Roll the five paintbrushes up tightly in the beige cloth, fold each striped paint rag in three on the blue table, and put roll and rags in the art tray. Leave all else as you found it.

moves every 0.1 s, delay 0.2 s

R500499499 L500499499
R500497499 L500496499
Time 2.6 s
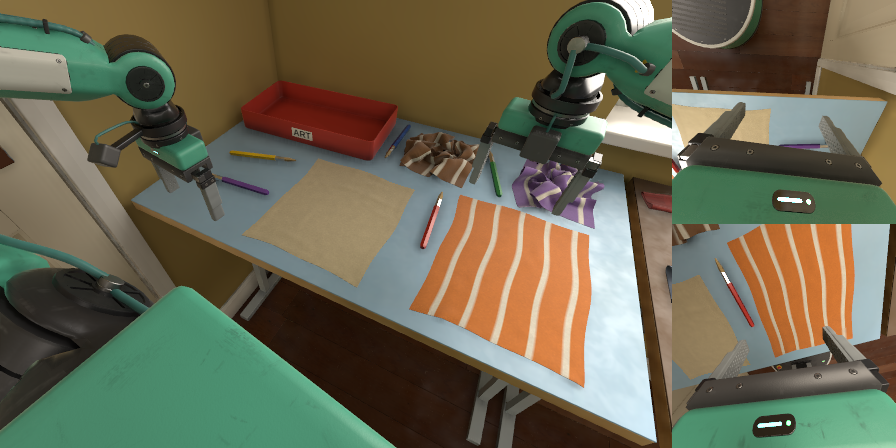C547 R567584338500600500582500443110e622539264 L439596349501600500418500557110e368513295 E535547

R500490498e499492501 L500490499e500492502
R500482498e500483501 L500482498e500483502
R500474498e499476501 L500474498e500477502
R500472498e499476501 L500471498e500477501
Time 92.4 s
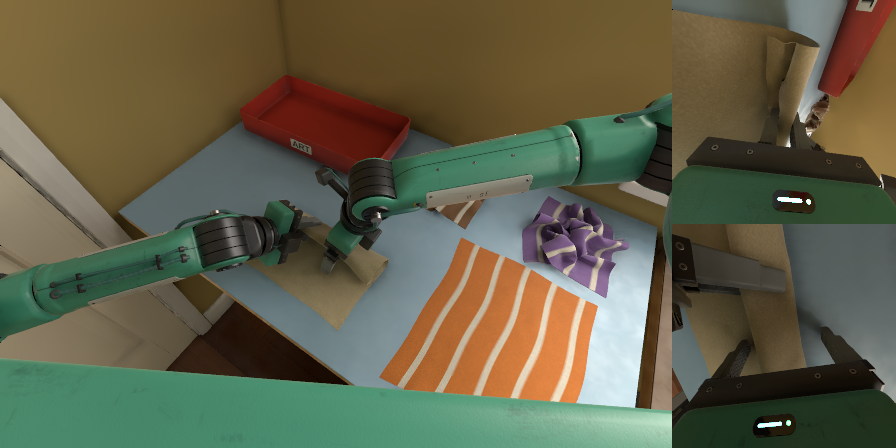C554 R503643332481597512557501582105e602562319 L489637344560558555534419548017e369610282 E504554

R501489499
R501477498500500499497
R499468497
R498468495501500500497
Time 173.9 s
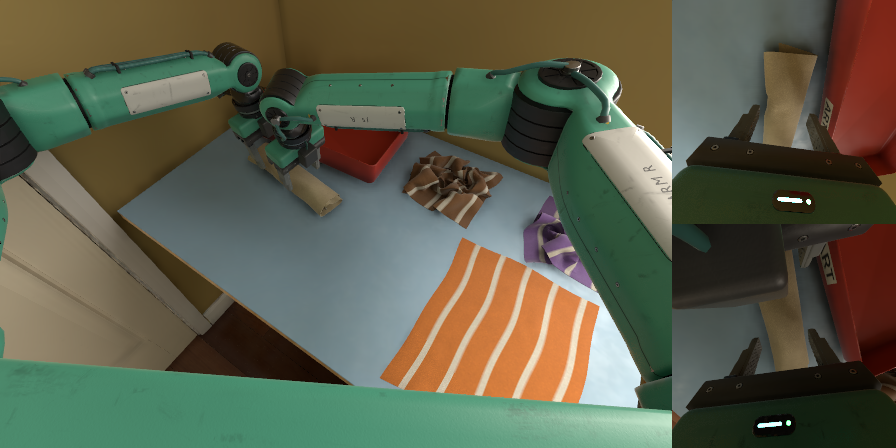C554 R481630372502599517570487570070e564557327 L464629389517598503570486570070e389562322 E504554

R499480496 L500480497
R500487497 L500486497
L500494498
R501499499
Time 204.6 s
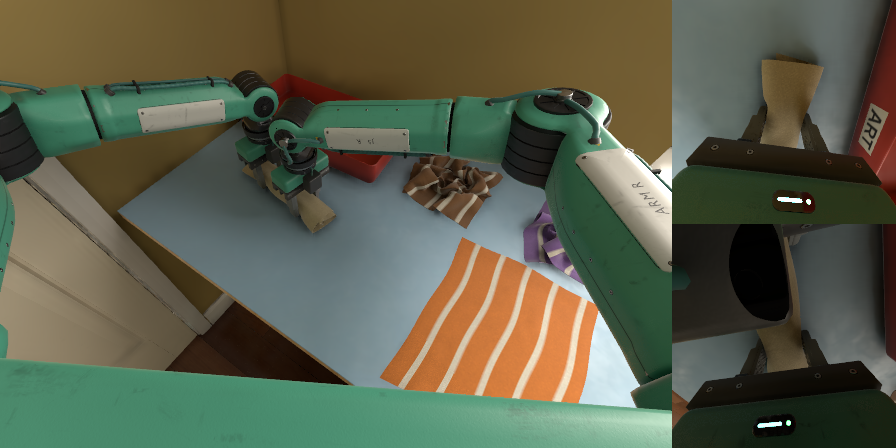C554 R483643360500600500571500571049e567566326 L462641381500600500571500570049e392564323 E504554

R503499501501500500505 L503499501500500500504
L503499501
R502499501500500500506 L503498501500500500506
R503499501 L503498501
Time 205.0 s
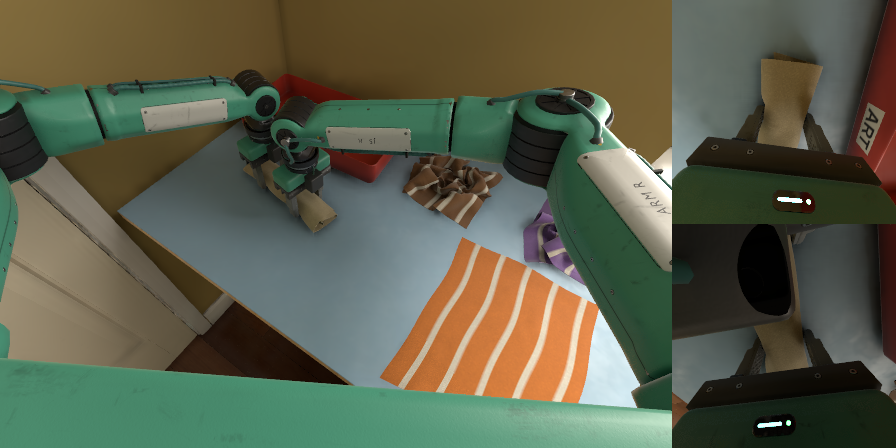C554 R484643360500600500571500571058e567566326 L463642382500600500571500570058e393564324 E504554

R503499501500500500512 L502498501500500501512
R501497499 L501497499
R499493498 L499493498
R499485497 L499485498
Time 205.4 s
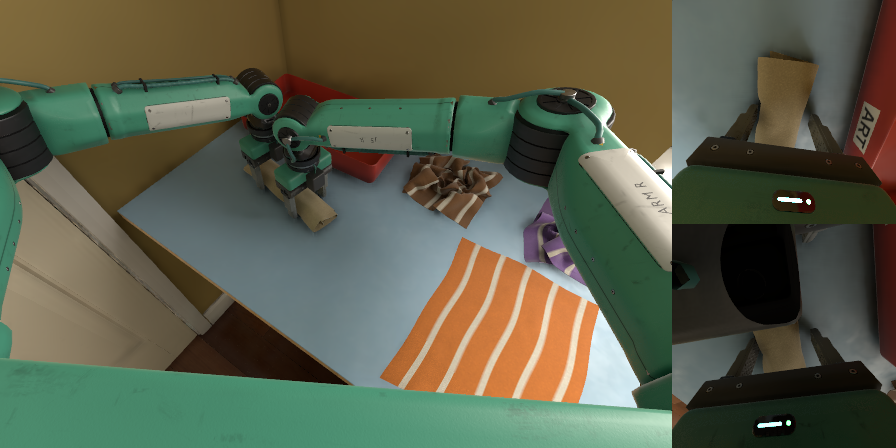C554 R485643361500600500571500571076e568566326 L463641382500600500571501570076e394564324 E504554

R500478498 L500477498
R501473499 L501473499e499488500
R501472499 L500473499e500486501
R501473498 L500473499
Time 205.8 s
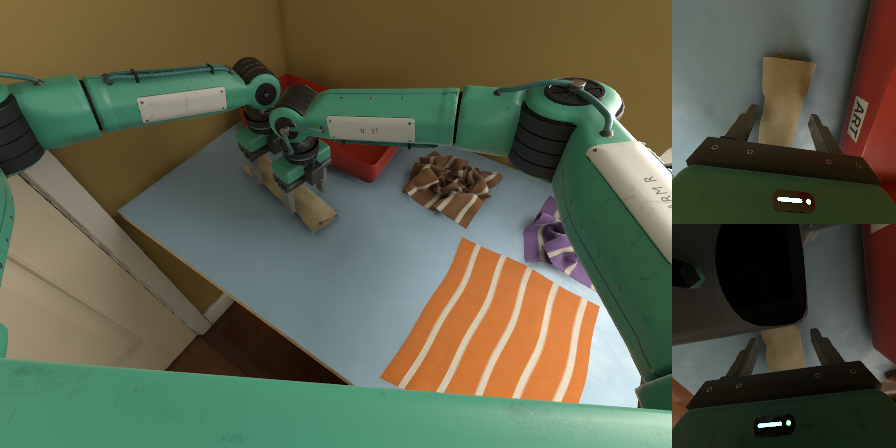C554 R484637360500600500571500571076e568563326 L463635382500600500571500570076e393562324 E504554

R501476498 L501475499500500500500
R501483500 L502482499
R501494499
hold
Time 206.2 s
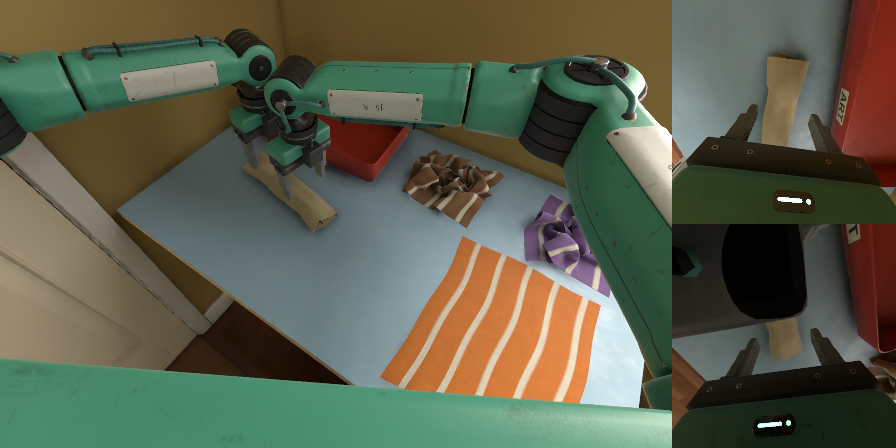C554 R484625360500600500571500571076e569557326 L463623382500600500571500570076e391555324 E504554

L500500500
R501498499500500500494 L500498499500500500494
R500492495 L497492498
R499485492 L494486498500500500494e495492497
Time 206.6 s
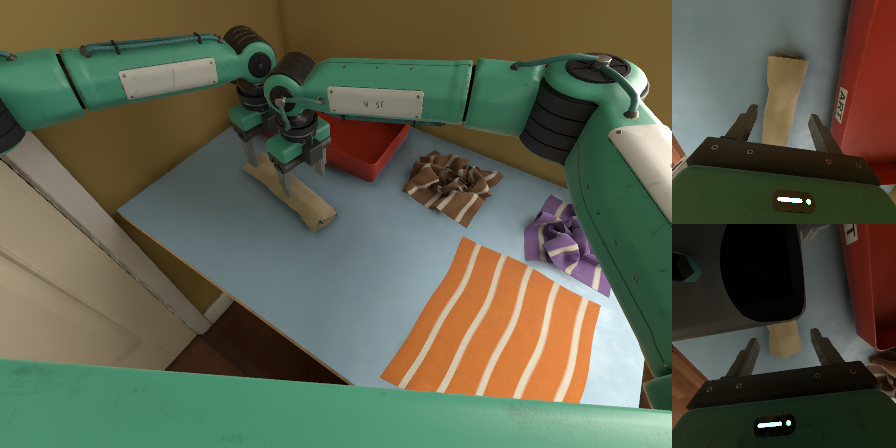C554 R484625360500600500571500571076e569556326 L463623382500600500571500570074e391555323 E504554

R499481490500500500494 L492482498
R499481490 L492481497501500500494
R499483491500500500494 L493483497
R499483492 L493483498500500500494
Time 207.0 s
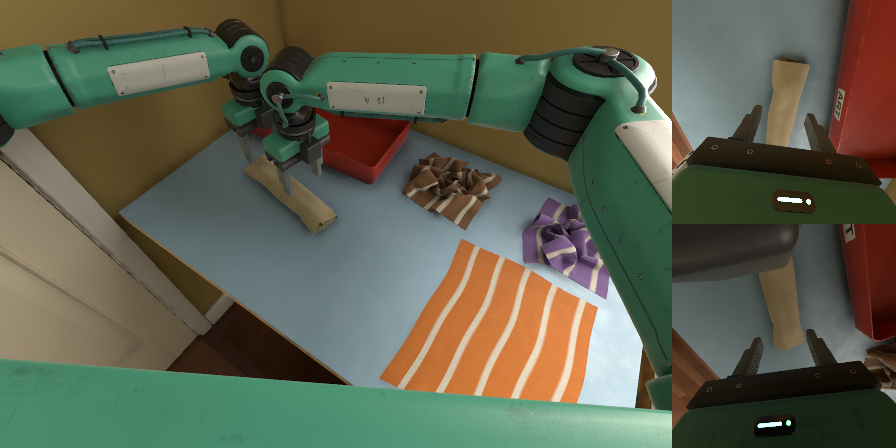C554 R484621358500600500571500571064e570555327 L460620381500600500571500570058e389554322 E504554

R500488494500500500494 L496489498
L499495498500500500494
R501499498500500501494 L501499499
L501499500500500500495
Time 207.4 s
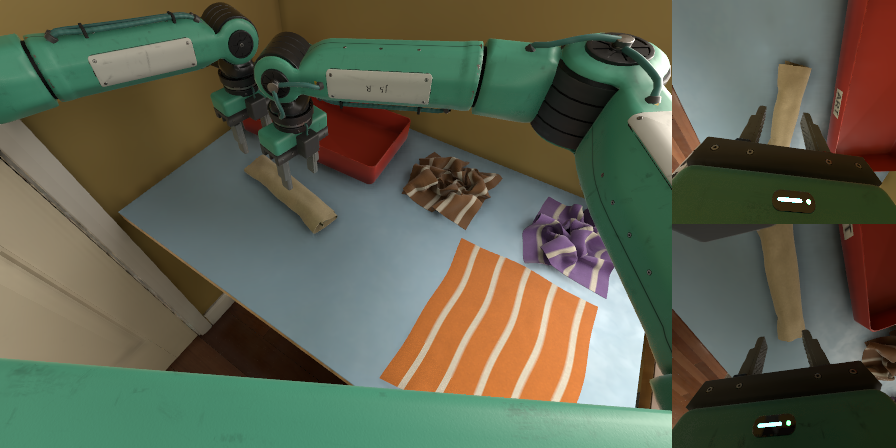C554 R483615355500600500571500571052e570551326 L458614381500600500571500570046e387551321 E504554

R501499499500500500494 L501499499
hold
hold
B497500493
